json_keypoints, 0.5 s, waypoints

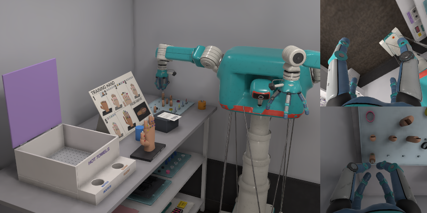R -323 -680 89, 2 -1 -100, 65 -76 2, 22, tips 0 -18 123, 17 0 123, 0 18 123, -18 0 123. L 488 147 350, 0 0 -100, 0 -100 0, 126, tips 0 73 123, 73 0 123, 0 -73 123, -73 0 123. Base. Camera 2021 205 921, -87 -33 -36, -36 93 0
{"right": {"points": [-325.8, -678.9, 209.2, -336.8, -664.2, 88.8, -309.6, -695.8, 89.6], "thumb": [0.0, -17.7, 123.1], "index": [17.3, 0.0, 123.1], "middle": [0.0, 17.5, 123.2], "ring": [-17.8, 0.0, 123.1]}, "left": {"points": [488.2, 147.1, 469.9, 488.0, 74.1, 349.9, 488.0, 220.2, 349.9], "thumb": [0.0, 72.7, 123.1], "index": [72.8, 0.0, 123.1], "middle": [0.0, -72.8, 123.1], "ring": [-72.8, 0.0, 123.1]}, "base": [0.0, 0.0, 0.000]}

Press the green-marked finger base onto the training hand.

{"right": {"points": [-327.3, -671.1, 165.2, -342.1, -655.2, 44.8, -308.7, -689.4, 45.6], "thumb": [0.0, -20.7, 123.1], "index": [21.3, 0.0, 123.1], "middle": [0.0, 20.5, 123.2], "ring": [-20.8, 0.0, 123.1]}, "left": {"points": [487.9, 147.2, 470.0, 487.8, 74.1, 350.0, 487.8, 220.2, 350.0]}, "base": [0.1, 0.0, 0.000]}
